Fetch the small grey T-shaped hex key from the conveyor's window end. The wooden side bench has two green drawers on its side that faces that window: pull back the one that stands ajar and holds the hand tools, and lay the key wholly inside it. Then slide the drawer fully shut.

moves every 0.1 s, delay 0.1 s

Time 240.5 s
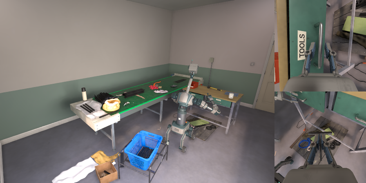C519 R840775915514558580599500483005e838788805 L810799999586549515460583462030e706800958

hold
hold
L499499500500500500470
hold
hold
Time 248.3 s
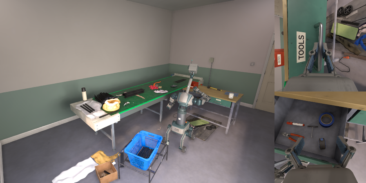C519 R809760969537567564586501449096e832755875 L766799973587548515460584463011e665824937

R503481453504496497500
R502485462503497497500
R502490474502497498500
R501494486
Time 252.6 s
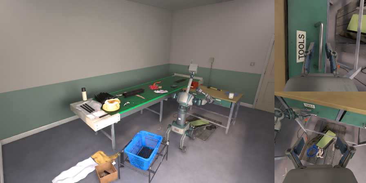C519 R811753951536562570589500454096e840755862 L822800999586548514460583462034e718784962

L477486495
L466480494
L460476493500500500540e473518503
L458475492500500500540e474515503
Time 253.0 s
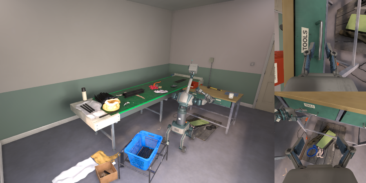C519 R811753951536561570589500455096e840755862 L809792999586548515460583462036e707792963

L461477493500500500540
L469482495500501500540
L480487496500501500528
L490493497
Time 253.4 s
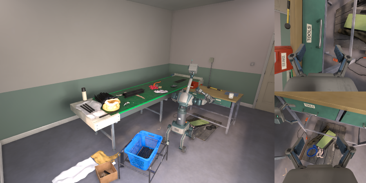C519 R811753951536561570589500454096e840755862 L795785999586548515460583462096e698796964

L497496498
hold
hold
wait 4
L501498498
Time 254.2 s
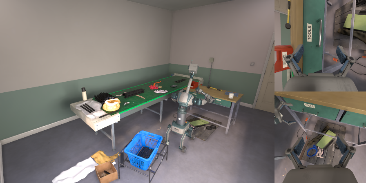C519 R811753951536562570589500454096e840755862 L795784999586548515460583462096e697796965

hold
hold
hold
hold
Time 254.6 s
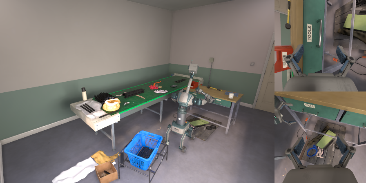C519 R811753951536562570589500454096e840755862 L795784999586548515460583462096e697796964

hold
hold
hold
hold
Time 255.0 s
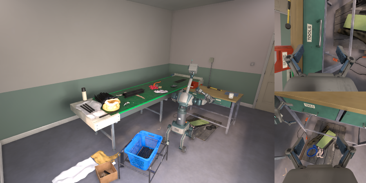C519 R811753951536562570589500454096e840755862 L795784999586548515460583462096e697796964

hold
hold
hold
hold
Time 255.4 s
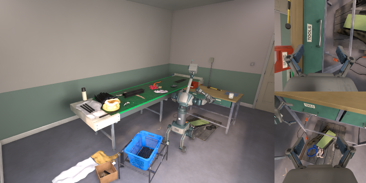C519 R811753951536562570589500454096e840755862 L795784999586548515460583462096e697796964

done
